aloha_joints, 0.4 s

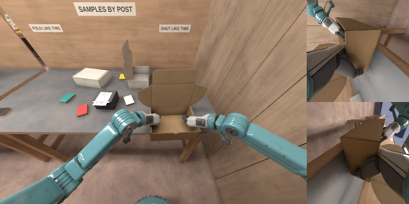R joints 34 57 -41 120 49 -40 -56, 524 -204 806, 74 -8 -67, 3 100 -8, 3, tips 10 37 123, 17 55 123, 3 55 124. L joints 36 15 -43 115 20 -69 -50, 523 14 818, 70 9 -71, -6 100 7, 11, tips 12 -34 123, 21 -59 123, 4 -59 123. Torso joints 217. Base. Head 0 45. Camera 186 1 1274, 71 0 -71, 0 -100 0
[0.630, 0.254, -0.749, 2.016, 0.353, -1.204, -0.876, 0.11, 0.012, -0.034, 0.123, 0.021, -0.059, 0.123, 0.004, -0.059, 0.123, 0.590, 0.989, -0.716, 2.102, 0.853, -0.690, -0.985, 0.04, 0.010, 0.037, 0.123, 0.017, 0.055, 0.123, 0.003, 0.055, 0.124, 0.217, 0.000, 0.000, 0.000, -0.002, 0.784]

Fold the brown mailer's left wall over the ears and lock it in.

[0.748, 0.221, -0.631, 2.052, 0.620, -1.419, -0.781, 0.32, 0.015, -0.024, 0.124, 0.021, -0.070, 0.125, 0.004, -0.069, 0.125, 0.557, 0.991, -0.718, 2.087, 0.816, -0.635, -1.001, 0.00, 0.011, 0.041, 0.122, 0.017, 0.053, 0.123, 0.003, 0.054, 0.124, 0.217, 0.000, 0.000, 0.000, -0.002, 0.784]
